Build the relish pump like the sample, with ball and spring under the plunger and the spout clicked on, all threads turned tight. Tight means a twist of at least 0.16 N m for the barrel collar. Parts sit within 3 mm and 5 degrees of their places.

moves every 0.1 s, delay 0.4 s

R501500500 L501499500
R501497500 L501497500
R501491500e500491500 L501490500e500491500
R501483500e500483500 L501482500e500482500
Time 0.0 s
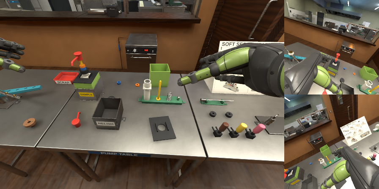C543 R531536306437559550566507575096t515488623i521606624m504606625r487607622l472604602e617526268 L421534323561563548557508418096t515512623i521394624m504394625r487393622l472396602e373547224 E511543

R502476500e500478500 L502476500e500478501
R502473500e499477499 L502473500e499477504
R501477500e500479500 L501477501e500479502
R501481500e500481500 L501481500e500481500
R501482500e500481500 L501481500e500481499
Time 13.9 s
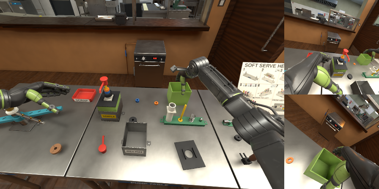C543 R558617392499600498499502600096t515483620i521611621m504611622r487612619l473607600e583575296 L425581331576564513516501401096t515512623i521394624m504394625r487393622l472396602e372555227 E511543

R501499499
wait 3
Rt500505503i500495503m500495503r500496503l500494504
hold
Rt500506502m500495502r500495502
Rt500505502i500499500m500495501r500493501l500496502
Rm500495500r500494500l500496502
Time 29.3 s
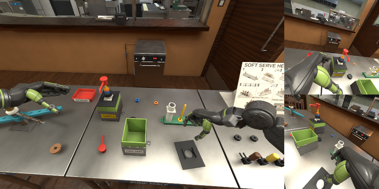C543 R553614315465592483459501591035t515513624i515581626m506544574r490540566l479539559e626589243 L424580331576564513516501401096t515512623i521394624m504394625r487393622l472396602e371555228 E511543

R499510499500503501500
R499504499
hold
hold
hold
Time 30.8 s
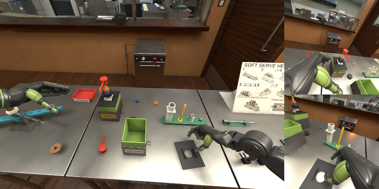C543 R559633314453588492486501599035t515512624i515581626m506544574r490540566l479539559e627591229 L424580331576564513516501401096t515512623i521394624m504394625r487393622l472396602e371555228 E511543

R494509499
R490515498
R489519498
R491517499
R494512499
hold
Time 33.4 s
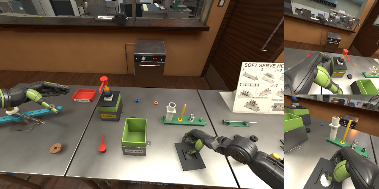C543 R553642313452587492487501599023t515519624i515572625m506543573r490540565l479539558e623598230 L424580331576564513516501401096t515512623i521394624m504394625r487393622l472396602e371555228 E511543

hold
Rm500500497r500501497l500500498
R501499499
R501494500t500515497m500500497l500501498
R500488500m500501498r499501499
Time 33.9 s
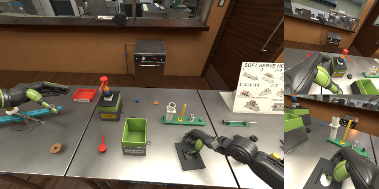C543 R553642313452587492487501599023t516520624i514571625m506543567r491540560l479539554e623598230 L424580331576564513516501401096t515512623i521394624m504394625r487393622l472396602e371555228 E511543

R497478503t500512498i502487498r499501499l500501499
R492470507501501501500t501507499m500501499l500501499
R482463515501502501500r500501499
R473460520501503501500t501508498l500501500
R465461523501503501500t501510498i501491497r500502499
R462464522502504501500t501511497i501489496
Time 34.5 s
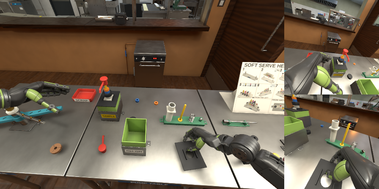C543 R553637314452587492487501599015t515525624i515566625m506544563r490541557l479540551e624597231 L424580331576564513516501401096t515512623i521394624m504394625r487393622l472396602e371555228 E511543

R458465520502505501500t502512497
R456467518502505502500
R454469515502504502500
R453471511502504501500t501512497
R452474506502504501500
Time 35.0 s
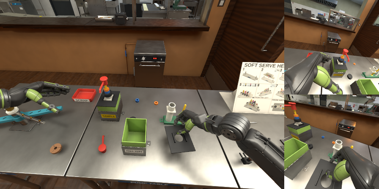C543 R538617324450587497492499600015t514525624i515565625m506545563r490543556l478542551e615602250 L424580331576564513516501401096t515512623i521394624m504394625r487393622l472396602e371555227 E511543

R452479501502504501500e459495534
R456488494502503501500e463498524
R463499489502503501500e469504513
R474512487
R485521489501501500500
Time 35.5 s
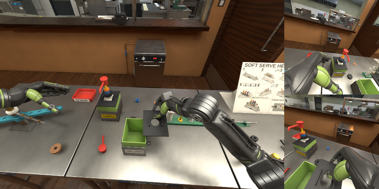C543 R512601332448586504500495600015t515524624i515565625m506545563r490543556l478542551e594604274 L424580331576564513516501401096t515512623i521394624m504394625r487393622l472396602e371555227 E511543

R494520493
R499514497
R501507499
hold
hold
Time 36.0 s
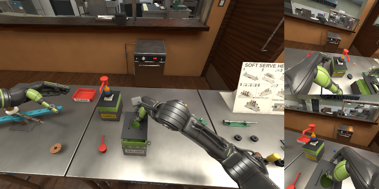C543 R494603328448585509505493600015t515524624i515565625m506545563r490543556l478542551e581607280 L425580331576564513516501401096t515512623i521394624m504394625r487393622l472396602e372555227 E511543

hold
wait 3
R501499500501499501500
R501498502
R502499502500499501500
R502499501501500502500
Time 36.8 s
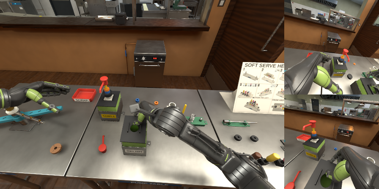C543 R494608328448585509505493600015t515525624i515565625m506545563r490543556l478542551e581609277 L425580331576564513516501401096t515512623i521394624m504394625r487393622l472396602e372555227 E511543

R502499500501500503500
R502499499
R503500498500500501500
R503500497
R503499496
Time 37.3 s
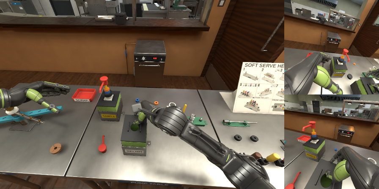C543 R494607329446583509504491600015t515525624i515565625m506545563r490543556l478542551e582609277 L425580331576564513516501401096t515512623i521394624m504394625r487393622l472396602e372555227 E511543

R502499496
R501500498500500499500
R501502499500500498500
R500502499500500497500
R500501499500500497500
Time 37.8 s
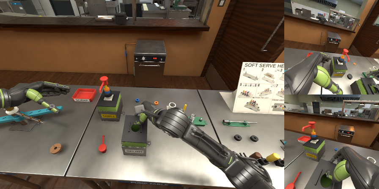C543 R495608328444583509504491600015t515525624i515565625m506545563r490543556l478542551e583610275 L425580331576564513516501401096t515512623i521394624m504394625r487393622l472396602e372555227 E511543

hold
R501499499
hold
hold
hold
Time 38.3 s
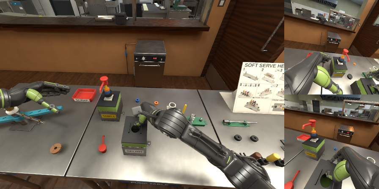C543 R495609328448585509504491600015t515525624i515565625m506545563r490543556l478542551e582610276 L425580331576564513516501401096t515512623i521394624m504394625r487393622l472396602e372555227 E511543

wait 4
R501499498
hold
hold
hold
R501500498498499500500
R501502499497499500500
R500503500496500500500
R500503500496500500500
R500503500496500500500
R500503501496500500500
